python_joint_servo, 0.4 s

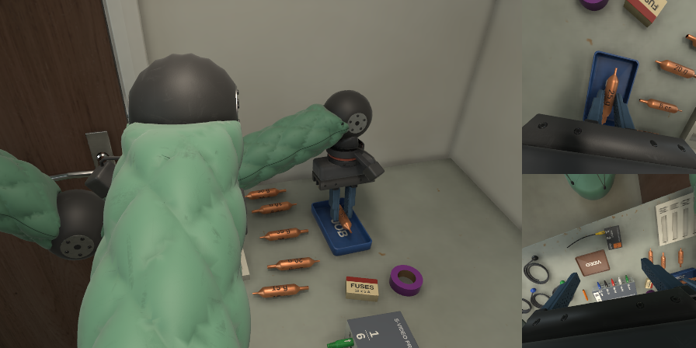R joints 72 25 -78 113 -104 100 -94, 639 55 270, 0 0 -100, 0 100 0, 110. L joints 35 7 9 72 10 -108 89, 902 376 45, 1 -16 -99, -99 -12 0, 18. Torso joints 903. Camera 660 -260 653, 10 79 -61, 99 -13 0
right.servo_j([1.257, 0.430, -1.364, 1.980, -1.815, 1.747, -1.644])
right.gripper.move(0.110)
left.servo_j([0.618, 0.118, 0.161, 1.263, 0.170, -1.892, 1.545])
left.gripper.move(0.018)
torso.move(0.903)

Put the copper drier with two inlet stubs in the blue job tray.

left.servo_j([0.607, 0.116, 0.162, 1.234, 0.167, -1.850, 1.538])
left.gripper.move(0.000)
